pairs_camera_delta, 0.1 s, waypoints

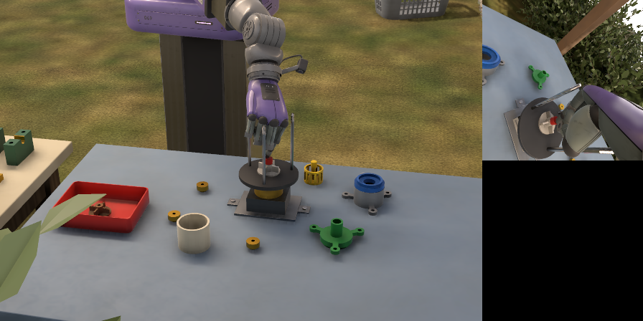R 48 -15 1390, -18 89 41, 24 44 -86, 0, tips 21 45 80, 18 48 119, 6 36 87, -9 32 78, -19 32 71. Base. Camera 1561, -2 -88 -47

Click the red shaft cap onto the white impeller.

position x=-1 y=-38 z=-20 rotation rx=+0.7 ry=-0.1 rz=+0.2 thumb thumb_x=-1 thumb_y=+0 thumb_z=+0 index index_x=-1 index_y=+4 index_z=+1 middle middle_x=+0 middle_y=+0 middle_z=-1 ring ring_x=+0 ring_y=+0 ring_z=+0 little little_x=+1 little_y=+0 little_z=+0 | base forward=+0 left=+0 turn_left=+0.0
